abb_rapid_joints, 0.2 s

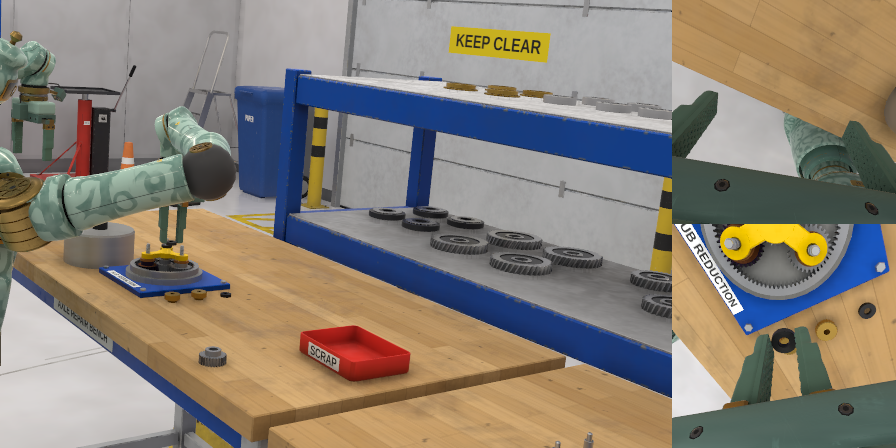R joints 135 53 -99 118 -106 115 -37, 458 -223 115, 0 1 -100, 89 -45 -1, 20. L joints 148 56 -107 94 164 -135 88, 510 338 198, 0 0 -100, 0 -100 0, 110. Torso joints 177. Base. Camera -782 -1636 537, 76 62 -19, 64 -76 9
T_ROB_R: MoveAbsJ [135.2,52.5,-99.0,117.7,-106.2,115.2,-37.1], vmax, fine, tool0;
T_ROB_R: g_MoveTo 20.5;
T_ROB_L: MoveAbsJ [147.5,55.7,-107.1,93.7,163.7,-134.6,87.9], vmax, fine, tool0;
T_ROB_L: g_MoveTo 110.0;
Set_torso [176.9];
Set_base [0.0,0.0,0.0];

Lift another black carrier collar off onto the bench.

T_ROB_R: MoveAbsJ [134.6,60.7,-102.3,121.1,-109.8,114.8,-41.9], vmax, fine, tool0;
T_ROB_R: g_MoveTo 0.4;
